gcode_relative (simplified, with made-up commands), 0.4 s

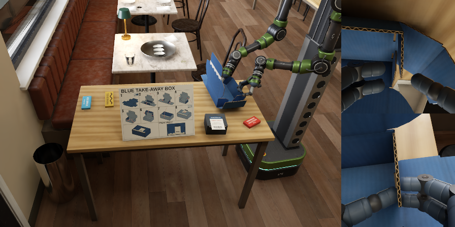R 568 -111 36, 64 -10 -76, -7 -100 6, 0, tips 0 -7 127, 12 8 129, -12 7 131. L 472 123 94, 64 6 -77, -3 100 5, 29, tips 0 24 130, 12 -23 131, -12 -23 131. Base. Camera 1266 1472 1173, -18 -74 -65, -98 21 3

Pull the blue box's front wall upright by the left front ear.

T1 G91 G1 X0.4 Y-0.1 Z-0.3 A0.0 B0.0 C0.0 S0.3
T1 M100 (middle) 0.0 -0.1 -1.0
T2 G91 G1 X19.7 Y1.2 Z-23.8 A0.0 B0.0 C0.0 S14.5
T2 M100 (thumb) 0.0 -5.2 0.0
T2 M100 (index) 0.0 4.9 0.0
T2 M100 (middle) 0.0 4.9 0.0
